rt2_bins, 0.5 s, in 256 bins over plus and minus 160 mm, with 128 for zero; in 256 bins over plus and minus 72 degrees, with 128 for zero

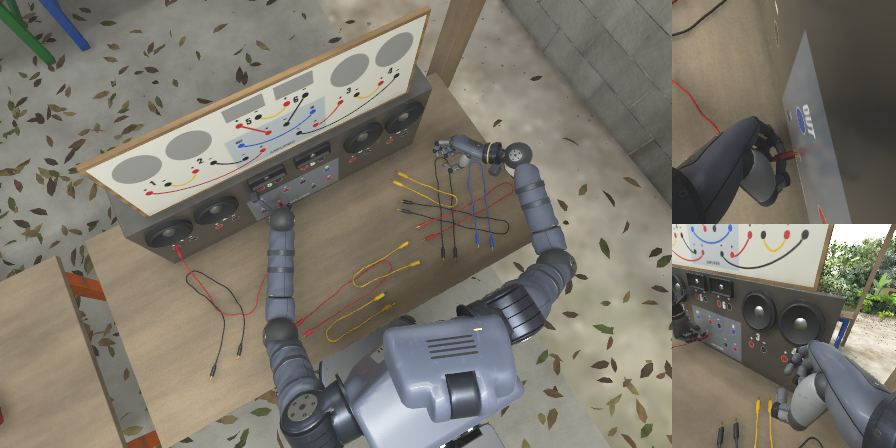R 506 -405 206, 14 57 -81, 93 21 31, 11, tips 17 29 106, 18 65 108, 6 43 74, -10 40 66, -22 40 59. L 644 62 58, 50 -57 -65, 10 -71 70, 0, tips 13 -38 105, 18 -58 108, 6 -45 63, -10 -43 56, -22 -42 51. Base. Camera 172 118 1355, 25 -13 -96, -47 -88 0

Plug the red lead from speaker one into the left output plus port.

0 128 128 128 128 128 128 226 128 128 128 128 128 128 128 128 128 128 128 128 128 128 128 126 128 127 128 129 127 255 127 128 129 128 128 128 128 128 128 128 128 128 128 128 128 128 128 128
